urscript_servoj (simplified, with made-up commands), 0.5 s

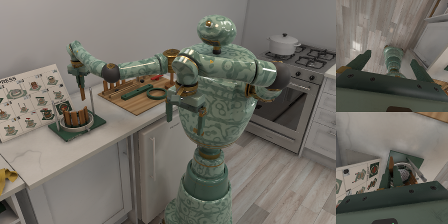R joints 89 25 80 76 54 126 14, 301 -684 184, 0 0 -100, -37 93 0, 9. L joints 130 23 -107 73 163 -121 89, 505 145 379, 0 0 -100, 0 -100 0, 110. Torso joints 395. Base. Camera 1154 562 894, -68 -51 -52, -61 79 2
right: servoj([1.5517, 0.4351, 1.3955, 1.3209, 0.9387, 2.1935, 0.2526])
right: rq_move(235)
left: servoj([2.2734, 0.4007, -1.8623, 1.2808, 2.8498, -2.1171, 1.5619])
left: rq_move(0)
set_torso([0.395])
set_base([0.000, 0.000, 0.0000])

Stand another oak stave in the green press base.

right: servoj([1.4926, 0.4321, 1.2974, 0.9312, 1.1400, 2.1710, 0.5670])
right: rq_move(255)
set_base([0.000, 0.000, -0.0004])
